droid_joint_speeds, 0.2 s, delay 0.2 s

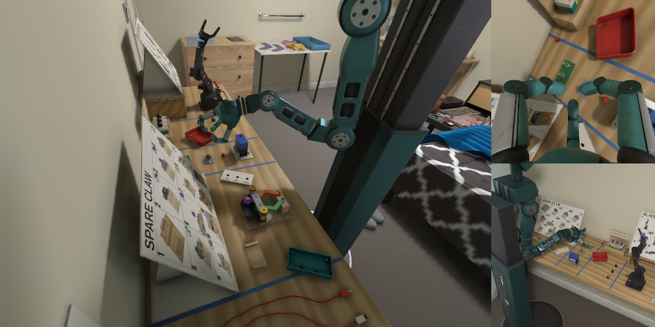R joints 18 -15 128 33 -40 135, 473 -77 120, 64 -13 -76, -76 -22 -60, 25, tips 0 -22 136, 18 10 136, -18 10 136. Torso joints 685. Base. Camera 405 629 565, -8 -76 -64, -100 7 5

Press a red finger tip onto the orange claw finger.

[0.09, 0.44, -0.10, -0.41, -1.30, 0.60, 0.83, 0.000, 0.000, 0.000, 0.000, 0.000, 0.000, 0.000, 0.000, 0.000, 0.000, 0.000, 0.000, 0.00]
